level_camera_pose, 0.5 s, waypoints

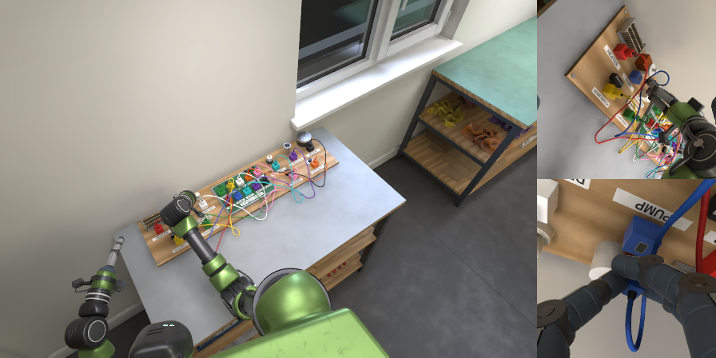R -360 1110 702, -33 89 32, -47 14 -87, 0, tips 0 -5 144, 12 -2 143, -12 16 147. L -478 968 416, -8 62 78, 14 -76 63, 126, tips 0 75 145, 12 -74 147, -12 -74 147. Base. Camera 1995, -1 79 61, 100 2 0
R410778426467589532453514413000t500500500i500500500m500500500 L381742354492562578514424563126t500500500i500500500m500500500 B500500500

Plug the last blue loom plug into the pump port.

R409781426471591531463519409000t500517491i500496498m500483494 L380742354492563577513424563126 B500499500
